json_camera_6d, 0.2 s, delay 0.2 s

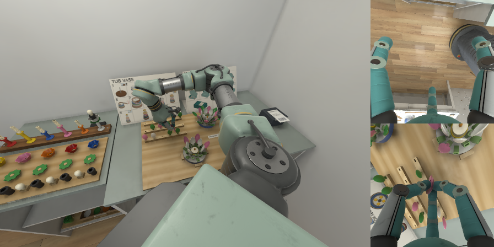R -73 17 644, 34 59 73, -63 72 -29, 3, tips 0 -11 146, 6 5 145, -8 5 145. L -621 196 184, 0 71 70, 63 -54 55, 142, tips 0 82 147, 71 -41 147, -71 -41 147. Base. Head -51 45. Camera 611, 0 -71 -70
{"right": {"position": [-0.073, 0.017, 0.644], "rotation": [0.699, 0.354, -0.621, -0.627, 0.722, -0.294], "gripper": 0.003, "thumb": [0.000, -0.011, 0.146], "index": [0.006, 0.005, 0.145], "middle": [-0.008, 0.005, 0.145]}, "left": {"position": [-0.621, 0.196, 0.184], "rotation": [-0.775, -0.444, 0.449, 0.632, -0.544, 0.552], "gripper": 0.142, "thumb": [0.000, 0.082, 0.147], "index": [0.071, -0.041, 0.147], "middle": [-0.071, -0.041, 0.147]}, "base": [0.000, 0.000, 0.000], "head": [-0.887, 0.777]}

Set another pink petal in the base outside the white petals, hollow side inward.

{"right": {"position": [-0.042, 0.100, 0.599], "rotation": [0.241, 0.649, -0.721, -0.806, 0.548, 0.224], "gripper": 0.000, "thumb": [0.000, 0.002, 0.139], "index": [-0.003, -0.007, 0.138], "middle": [0.003, -0.004, 0.137]}, "left": {"position": [-0.621, 0.196, 0.184], "rotation": [-0.776, -0.445, 0.448, 0.631, -0.545, 0.552], "gripper": 0.142, "thumb": [0.000, 0.082, 0.147], "index": [0.071, -0.041, 0.147], "middle": [-0.071, -0.041, 0.147]}, "base": [0.000, 0.000, 0.000], "head": [-0.886, 0.777]}
